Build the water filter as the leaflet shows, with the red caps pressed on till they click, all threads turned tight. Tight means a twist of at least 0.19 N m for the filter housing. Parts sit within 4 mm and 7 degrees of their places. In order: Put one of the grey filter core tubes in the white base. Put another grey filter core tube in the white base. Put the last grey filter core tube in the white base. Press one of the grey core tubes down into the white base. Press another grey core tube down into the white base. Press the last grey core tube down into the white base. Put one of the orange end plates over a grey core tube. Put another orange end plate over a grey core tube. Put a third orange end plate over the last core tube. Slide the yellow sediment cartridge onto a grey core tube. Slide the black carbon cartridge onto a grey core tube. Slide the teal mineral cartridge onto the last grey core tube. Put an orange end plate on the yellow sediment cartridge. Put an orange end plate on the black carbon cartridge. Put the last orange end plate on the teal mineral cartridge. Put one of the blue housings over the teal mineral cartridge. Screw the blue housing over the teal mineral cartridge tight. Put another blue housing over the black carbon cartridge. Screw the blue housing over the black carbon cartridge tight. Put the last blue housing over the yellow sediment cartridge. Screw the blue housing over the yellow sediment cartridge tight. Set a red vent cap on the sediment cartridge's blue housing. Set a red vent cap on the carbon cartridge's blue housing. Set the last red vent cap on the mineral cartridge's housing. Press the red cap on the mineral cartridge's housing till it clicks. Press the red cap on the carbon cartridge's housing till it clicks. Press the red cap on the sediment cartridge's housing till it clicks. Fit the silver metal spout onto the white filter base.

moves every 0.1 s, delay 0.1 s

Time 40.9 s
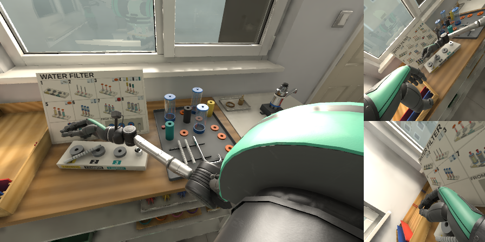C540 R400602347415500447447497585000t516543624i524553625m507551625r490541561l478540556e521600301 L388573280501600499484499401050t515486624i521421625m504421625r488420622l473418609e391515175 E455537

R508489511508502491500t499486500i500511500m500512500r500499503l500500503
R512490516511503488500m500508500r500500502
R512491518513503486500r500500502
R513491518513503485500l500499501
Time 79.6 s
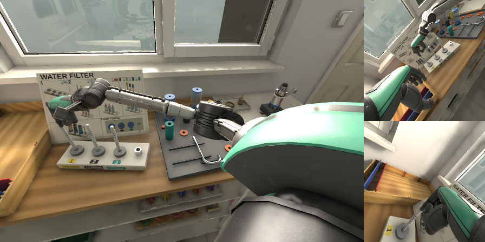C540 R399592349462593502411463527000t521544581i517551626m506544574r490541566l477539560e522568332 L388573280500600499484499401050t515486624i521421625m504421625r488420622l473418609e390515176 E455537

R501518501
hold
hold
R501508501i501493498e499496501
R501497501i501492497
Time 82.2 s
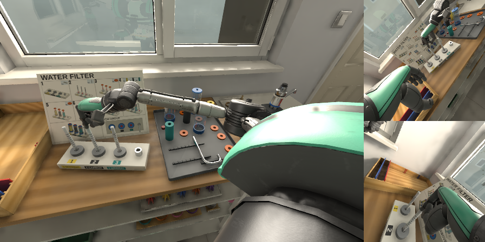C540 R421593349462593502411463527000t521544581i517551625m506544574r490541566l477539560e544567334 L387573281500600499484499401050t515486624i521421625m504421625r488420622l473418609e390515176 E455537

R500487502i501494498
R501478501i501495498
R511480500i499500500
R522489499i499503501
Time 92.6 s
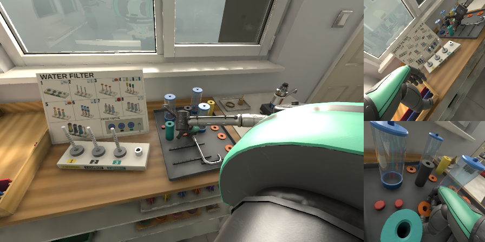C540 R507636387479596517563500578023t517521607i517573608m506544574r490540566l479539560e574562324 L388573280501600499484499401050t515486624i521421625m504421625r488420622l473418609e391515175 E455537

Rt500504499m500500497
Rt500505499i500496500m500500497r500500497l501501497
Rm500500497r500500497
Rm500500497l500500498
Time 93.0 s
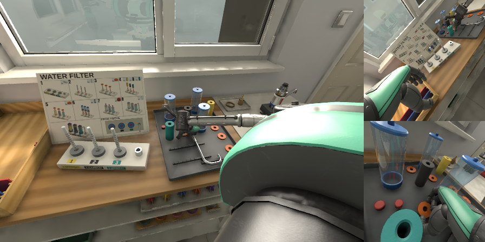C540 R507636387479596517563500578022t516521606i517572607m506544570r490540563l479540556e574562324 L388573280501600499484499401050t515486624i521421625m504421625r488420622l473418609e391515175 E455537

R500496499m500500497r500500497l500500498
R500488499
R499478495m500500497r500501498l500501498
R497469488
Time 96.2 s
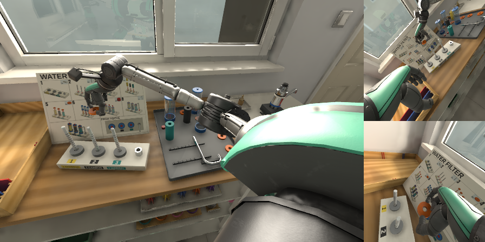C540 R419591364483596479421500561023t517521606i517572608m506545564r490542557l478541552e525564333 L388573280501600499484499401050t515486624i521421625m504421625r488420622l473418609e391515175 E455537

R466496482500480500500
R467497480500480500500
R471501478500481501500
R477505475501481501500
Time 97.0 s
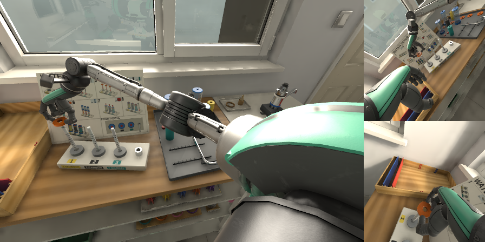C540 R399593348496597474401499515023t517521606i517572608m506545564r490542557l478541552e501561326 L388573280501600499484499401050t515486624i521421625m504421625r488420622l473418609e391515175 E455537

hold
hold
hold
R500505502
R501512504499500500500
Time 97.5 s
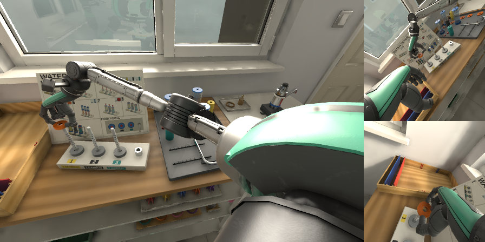C540 R399594347496597475401499514023t517521606i517572608m506545564r490542557l478541552e502562326 L388573280501600499484499401050t515486624i521421625m504421625r488420622l473418609e391515175 E455537

R501518503497500500500
R501520500494500501500
R501523499492500501500
R501526500493500501500
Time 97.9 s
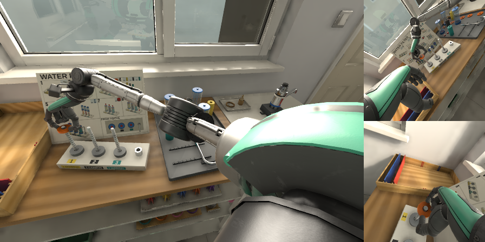C540 R399601348495595470401500514023t517521606i517572608m506545564r490542557l478541552e501564325 L388573280501600499484499401050t515486624i521421625m504421625r488420622l473418609e391515175 E455537

R500530499495500501500
R500532500
R500533500
R501532500
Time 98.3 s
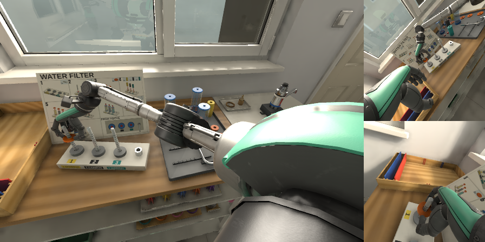C540 R399613347494593463401499514023t517521606i517572608m506545564r490542557l478541552e498567321 L388573280501600499484499401050t515486624i521421625m504421625r488420622l473418609e391515175 E455537

R500527500
R500521501
R500512500
hold
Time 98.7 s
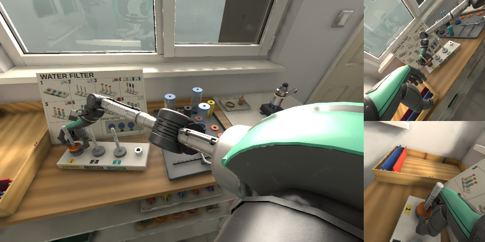C540 R399624347494593463401500514023t517521606i517572608m506545564r490542557l478541552e495568318 L388573280501600499484499401050t515486624i521421625m504421625r488420622l473418609e391515175 E455537

R500500500
hold
hold
hold
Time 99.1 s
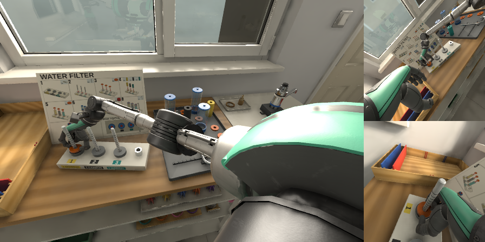C540 R399626347494593463401500514023t517521606i517572608m506545564r490542557l478541552e494568318 L388573280501600499484499401050t515486624i521421625m504421625r488420622l473418609e391515175 E455537

hold
Rt500502500i500498499
R500499501t499500500i500499500
Rt500499500i500501500
Rt500498500i500502500
Rt499498500i500503500
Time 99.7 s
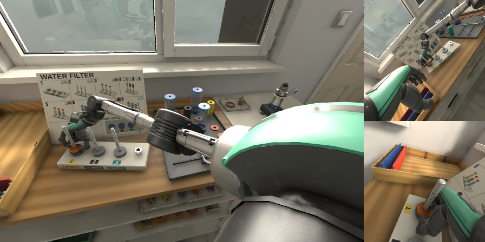C540 R399625347494593463401500514024t517520607i516573608m506545564r490542557l478541552e494568318 L388573280501600499484499401050t515486624i521421625m504421625r488420622l473418609e391515175 E455537

Rt499497500i499503500
Rt499497500i499504500m500499504r500500502l500499502
Rm500499507r500500504l501498503
Rm500499507r500499503l500499505
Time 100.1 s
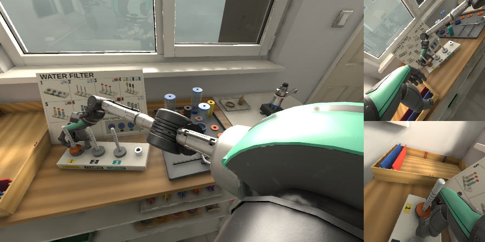C540 R399625348494593463401499514029t516517607i516578608m506544566r490542559l478540553e494568318 L388573280501600499484499401050t515486624i521421625m504421625r488420622l473418609e391515175 E455537

Rm500500506
R500499500r500500502l500500503
Rr500500502
R500498500m500500501
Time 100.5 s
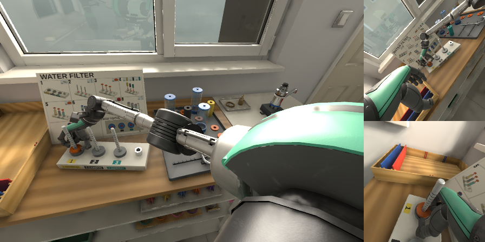C540 R399625348494593463401500514030t516516607i516578608m506544573r490541562l478539558e494568318 L388573280501600499484499401050t515486624i521421625m504421625r488420622l473418609e391515175 E455537

Rr500500502l500500501
R501493503
R502484507r499500502
R501471510501498500500t500499501
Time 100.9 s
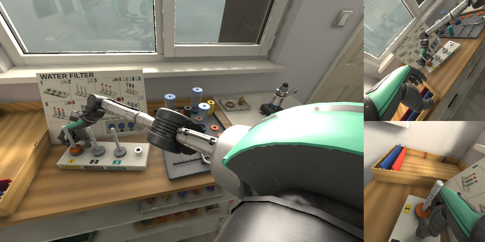C540 R399623348494593463401499514030t516516607i516579608m506544574r490541564l478539559e494567318 L388573280501600499484499401050t515486624i521421625m504421625r488420622l473418609e391515175 E455537

R499459510501494500500r500499501
R498451508501491501500r500499501l501500500
R500448506501489501500
R504450504501489500500
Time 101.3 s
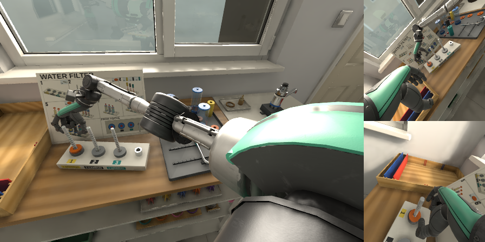C540 R399607352497593464400498505031t516515608i516579608m506544574r490540566l479539559e491559320 L388573280501600499484499401050t515486624i521421625m504421625r488420622l473418609e391515175 E455537

R510449502501489500500
R518451499501488501500
R529456497500488501500e531505523
R537463494500488500500
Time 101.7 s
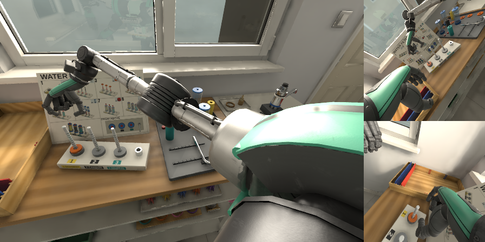C540 R404586353501594466401497489031t516515608i516579608m506544574r490540566l479539559e491549322 L388573280501600499484499401050t515486624i521421625m504421625r488420622l473418609e391515175 E455537

R545472489500488500500
R550480486500488500500
R554490484500488500500
R555496484500487500500
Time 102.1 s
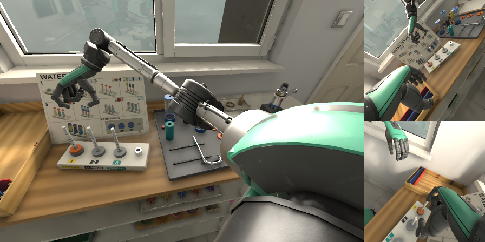C540 R423576349506595468404497473031t516515608i516579608m506544574r490540566l479539559e507555331 L388573280501600499484499401050t515486624i521421625m504421625r488420622l473418609e391515175 E455537

R556502484500487500500
R556505485500487500500e547514505
R556508486500487500500e548511503
R556510488500487500500
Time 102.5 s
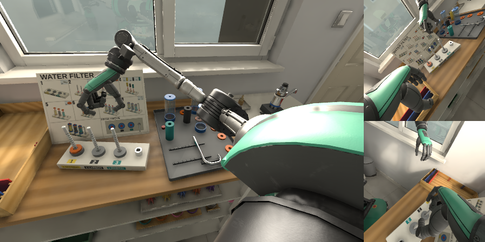C540 R445576343511595472410497456031t516515608i516579608m506544574r490540566l479539559e527563334 L388573280501600499484499401050t515486624i521421625m504421625r488420622l473418609e391515175 E455537

R556513491500488500500
R556515493500488500500
R555517496500487500500
R554519498500487500500
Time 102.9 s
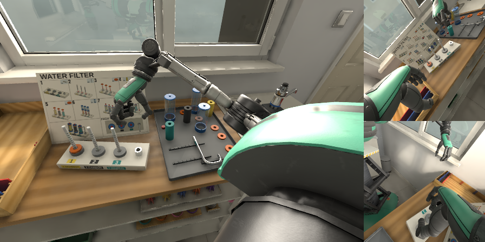C540 R468581340514596476419497441031t516515608i516579608m506544574r490540566l479539559e546565334 L388573280501600499484499401050t515486624i521421625m504421625r488420622l473418609e391515175 E455537

R554521501500488500500
R553522504500488500500
R552524506500487501500
R551526508500487501500
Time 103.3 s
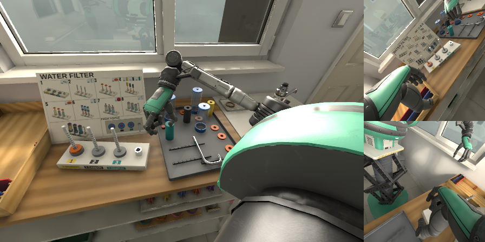C540 R490590341517596480431497428031t516515608i516579608m506544574r490540566l479539559e563563330 L388573280501600499484499401050t515486624i521421625m504421625r488420622l473418609e391515175 E455537

R550527510501488500500
R549527512501488500500
R548528514501488500500
R546529515501488500500
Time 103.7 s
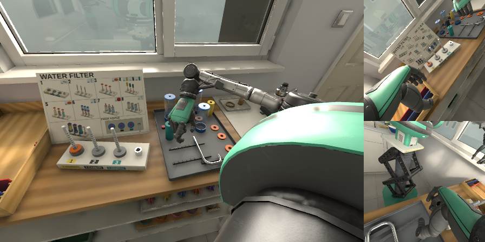C540 R510601345519597484444497417031t516515608i516579608m506544574r490540566l479539559e576556326 L388573280501600499484499401050t515486624i521421625m504421625r488420622l473418609e391515175 E455537

R546530516501488500500
R546530517501487501500
R546530517501487501500
R546529517502488500500
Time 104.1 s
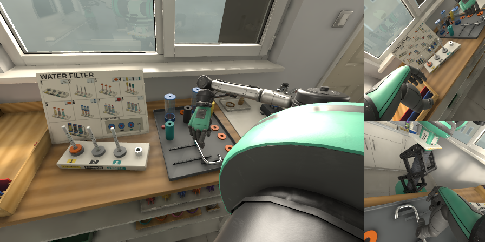C540 R529614352521597489460498408031t516515608i516579608m506544574r490540566l479539559e581551324 L388573280501600499484499401050t515486624i521421625m504421625r488420622l473418609e391515175 E455537

R546529517502488500500
R546527516502488501500
R543524515501488501500
R539519513501490500500
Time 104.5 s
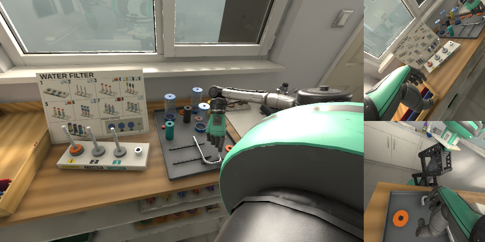C540 R549625359521598494475500403031t516515608i516579608m506544574r490540566l479539559e582550323 L388573280501600499484499401050t515486624i521421625m504421625r488420622l473418609e391515175 E455537

R527513509501493500500
R516507505501496500500
R507502502
R502500500
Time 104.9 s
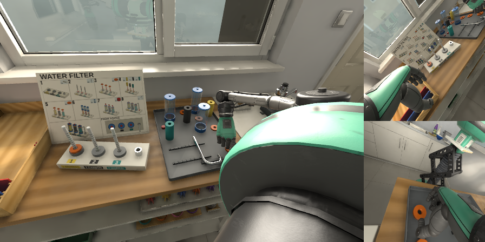C540 R559630363521598497484500401031t516515608i516579608m506544574r490540566l479539559e582551322 L388573280501600499484499401050t515486624i521421625m504421625r488420622l473418609e391515175 E455537

hold
hold
R500509501500499500500
R501517501501499499500
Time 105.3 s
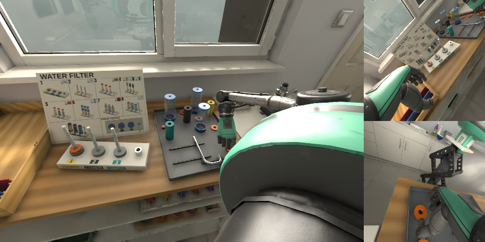C540 R559630363521598497484501401031t516515608i516579608m506544574r490540566l479539559e582551322 L388573280501600499484499401050t515486624i521421625m504421625r488420622l473418609e391515175 E455537

R501518500e495510501
R502512500
hold
R501502499
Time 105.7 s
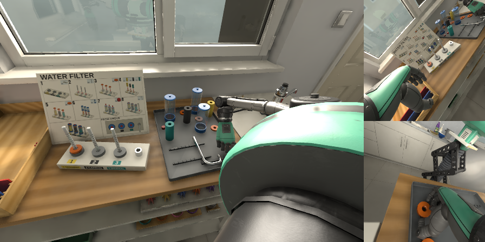C540 R559637363522598498485501401031t516515607i516579608m506544574r490540566l479539559e580556322 L388573280501600499484499401050t515486624i521421625m504421625r488420622l473418609e391515175 E455537

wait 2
Rt501505499i501495500
Rt501510499
Rt501509499
Rt500503500i500495500
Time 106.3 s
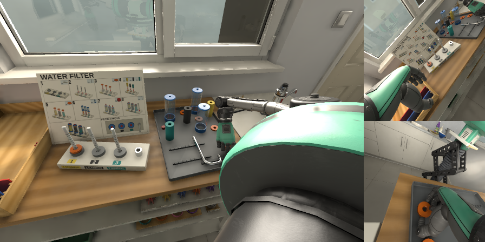C540 R559637363522598498485502401025t516519607i516575608m506544574r490540566l479539559e581556322 L388573280501600499484499401050t515486624i521421625m504421625r488420622l473418609e391515175 E455537

Rt499497499i500498499
Rt500500499i501495498m500500498r500501498l500500498
Rm500500497r500500497
Rt500504499m500500497r500500497l501500497
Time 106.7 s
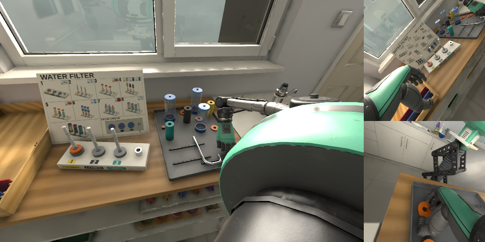C540 R560637363522598498485501401024t516520606i517573607m506544574r490540565l479539559e580556322 L388573280501600499484499401050t515486624i521421625m504421625r488420622l473418609e391515175 E455537

Rt500505499i500496500m500500497r500500497
Rm500500497r500500497l501501498
Rt501504499m500500497r500500497l500500498
R500496500m500500497r500500497l500500498
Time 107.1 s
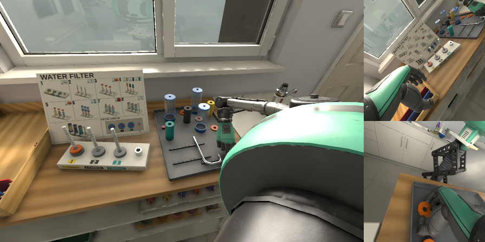C540 R560637363522598498485501401022t516521606i517572608m506544569r490540562l479540556e580556322 L388573280501600499484499401050t515486624i521421625m504421625r488420622l473418609e391515175 E455537

R500488500
R493480499500503500500m500500497r500501498l500501498
R481476497500507500500
R467475496500511500500
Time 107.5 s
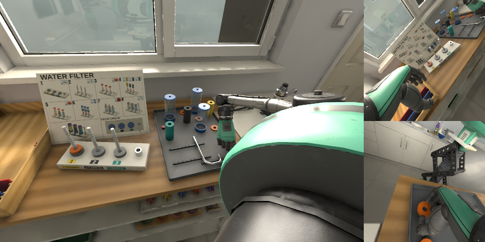C540 R559633363522598498484502401022t517521606i517572608m506544566r490540559l479540553e581553323 L388573280501600499484499401050t515486624i521421625m504421625r488420622l473418609e391515175 E455537

R456475495499514501500m500501499r500502499l500501499
R449476494499515501500
R446478495500516500500
R446480495500516500500
